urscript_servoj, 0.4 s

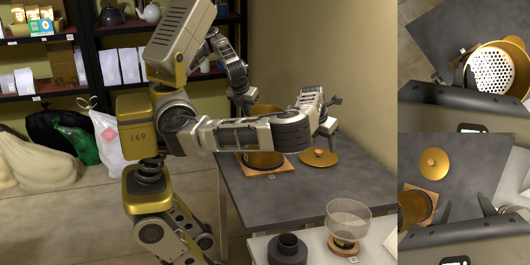R joints 108 43 -105 103 -90 64 -147, 516 -141 986, 35 19 -92, 47 -88 0, 62. L joints 117 34 -103 130 93 -96 135, 354 148 1006, 29 28 -92, 68 -73 -1, 5. Torso joints 380. Base. Camera -48 -1075 1566, 15 88 -45, 98 -20 -6
servoj([1.8828, 0.7527, -1.8325, 1.7923, -1.5777, 1.1228, -2.5710]) # right
rq_move(111) # right
servoj([2.0467, 0.6002, -1.7929, 2.2646, 1.6215, -1.6688, 2.3540]) # left
rq_move(245) # left
set_torso([0.380])
set_base([0.000, 0.000, 0.0000])

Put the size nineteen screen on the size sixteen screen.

servoj([2.0365, 0.5891, -1.7931, 2.2797, 1.6144, -1.6596, 2.3856]) # left
rq_move(254) # left
set_base([0.000, 0.000, -0.0001])
